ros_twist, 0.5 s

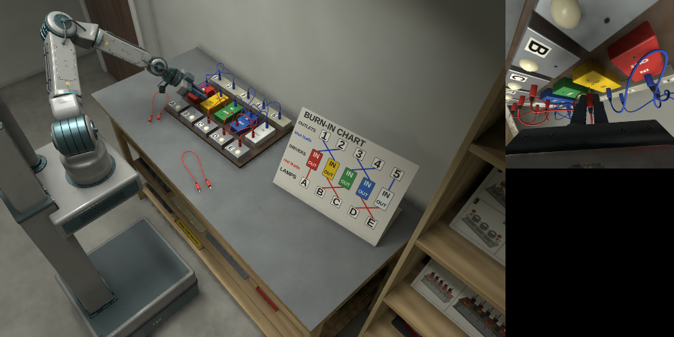R 604 88 96, 58 -45 -68, 61 79 0, 11. Base. Camera -138 -1042 1164, 44 49 -75, 74 -67 -1

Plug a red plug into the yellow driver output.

twist: {linear: {x: 0.002, y: -0.004, z: -0.017}, angular: {x: 0.00, y: -0.01, z: 0.00}}
gripper: {position: 0.000}
cmd_vel: {linear: {x: 0.000, y: 0.000}, angular: {z: 0.000}}
